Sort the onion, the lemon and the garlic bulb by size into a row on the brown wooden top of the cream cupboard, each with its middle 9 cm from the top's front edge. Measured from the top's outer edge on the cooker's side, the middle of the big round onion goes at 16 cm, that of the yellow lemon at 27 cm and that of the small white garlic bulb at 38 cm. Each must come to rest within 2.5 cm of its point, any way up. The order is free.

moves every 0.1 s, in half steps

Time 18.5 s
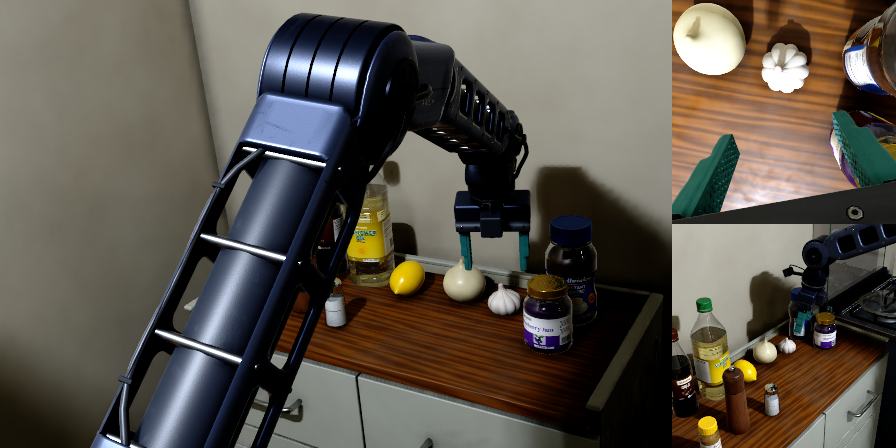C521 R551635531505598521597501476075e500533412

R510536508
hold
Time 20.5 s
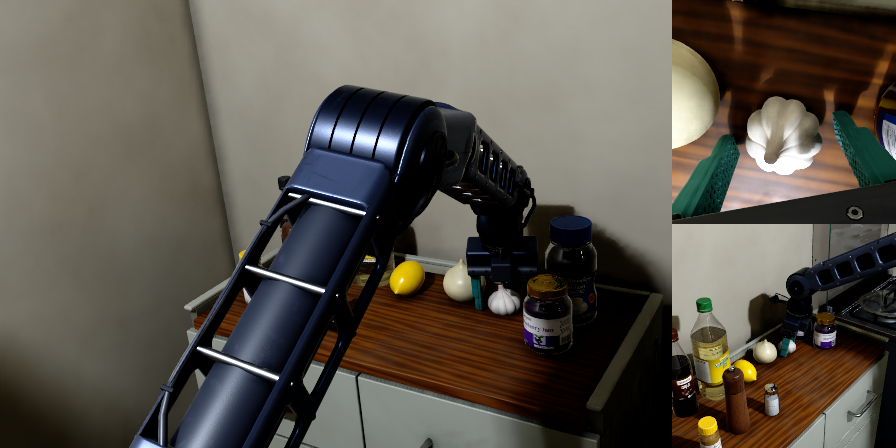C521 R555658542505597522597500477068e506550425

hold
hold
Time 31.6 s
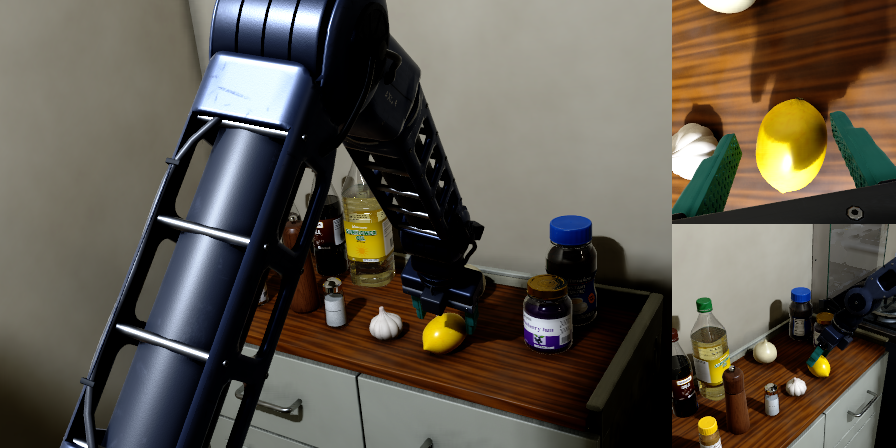C521 R528648520508587548587518454071e493519399

R521448584486506492521
R523462604478510490500
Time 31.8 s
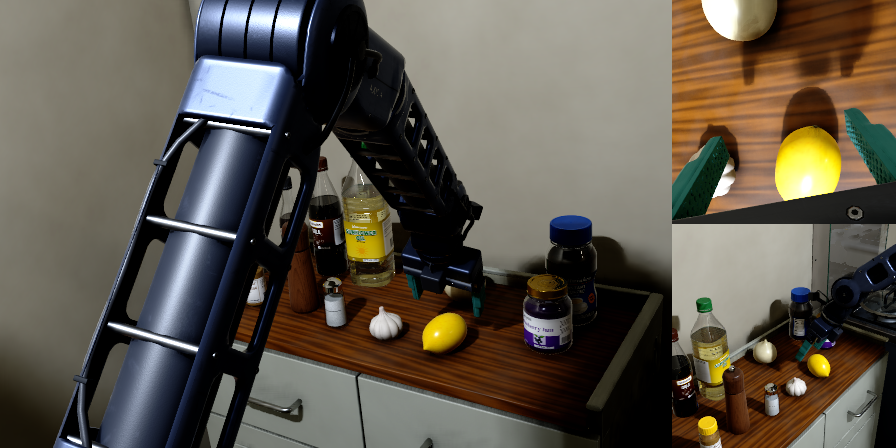C521 R530644527510589544586514452092e490520403

R523472608474512488500
R517478602476510488500
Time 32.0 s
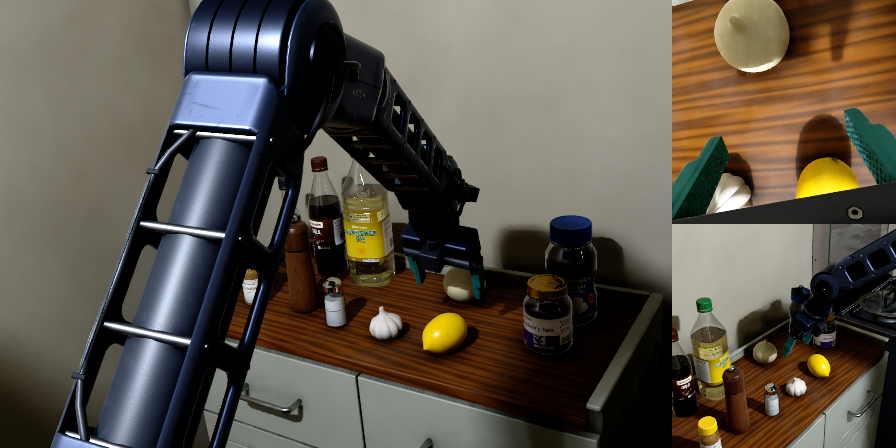C521 R532642537514592536585508448092e485524412

R515484586480508490500
R511488564486506492500
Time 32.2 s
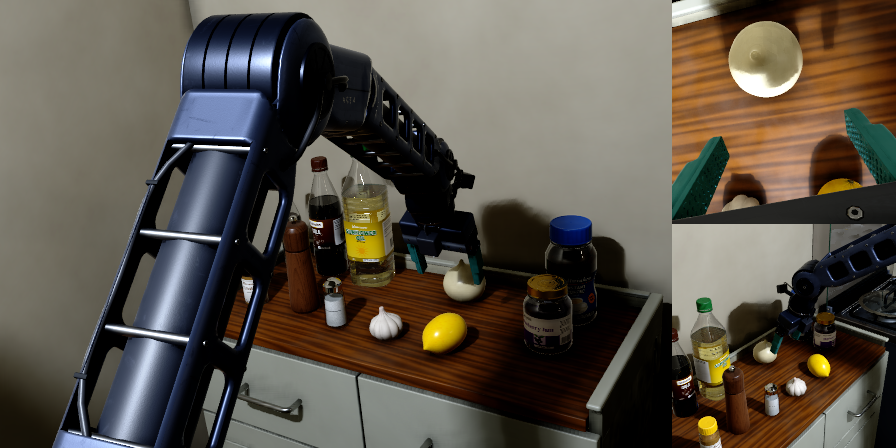C521 R533640544517594531584502446092e482529419

R508494544
hold
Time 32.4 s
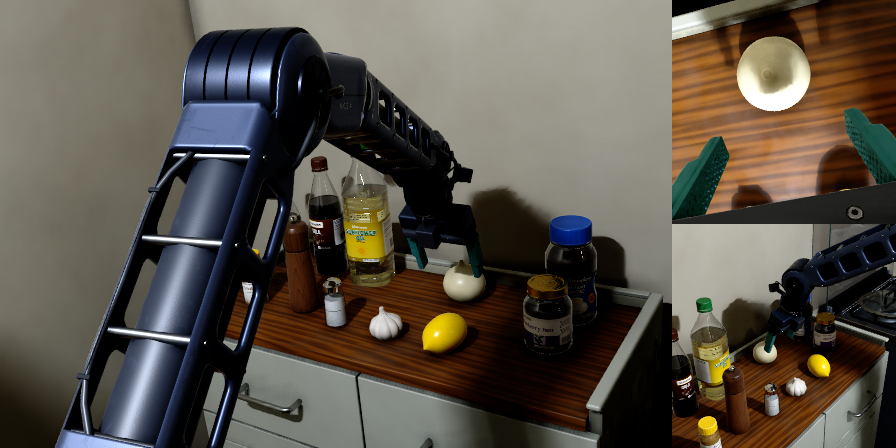C521 R534640547519594529583500445092e481533424

R502498510
hold
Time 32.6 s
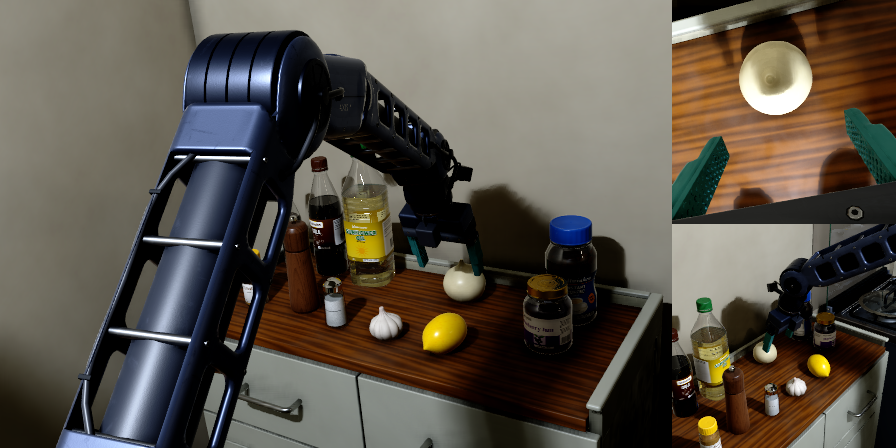C521 R534640548519594528583500445092e480534425

hold
hold
R506510508
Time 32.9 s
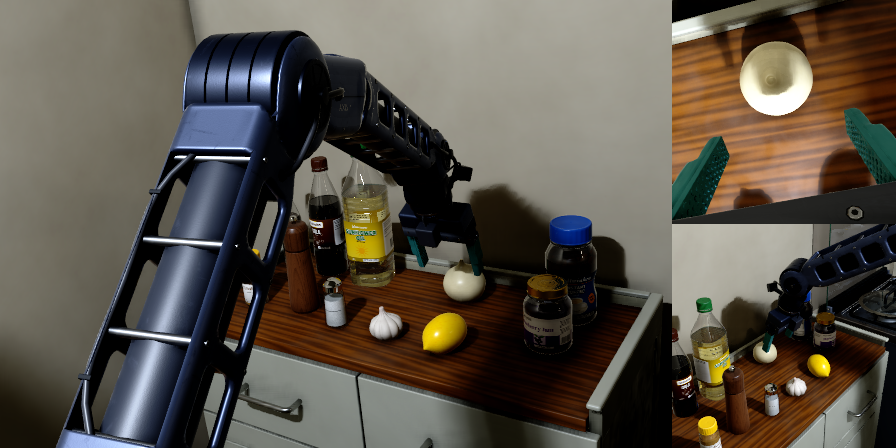C521 R534640548519594529583500445092e480534425

R510524516
R520550532
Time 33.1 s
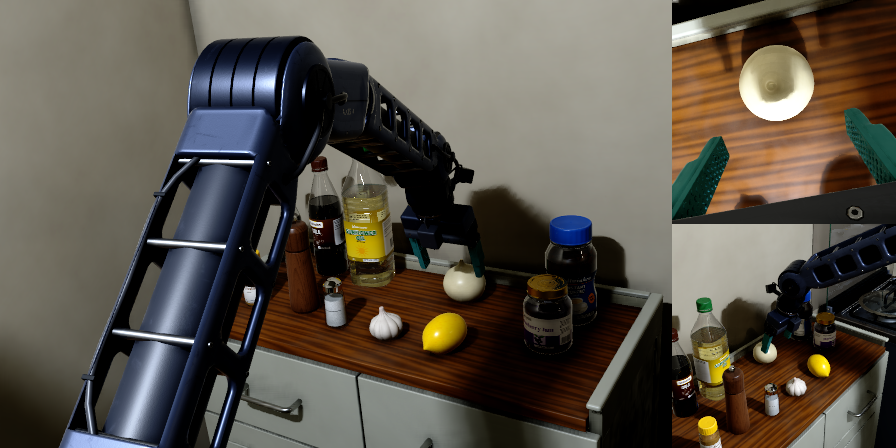C521 R535642549519594529583500445092e481535426

R528568544
R532574548
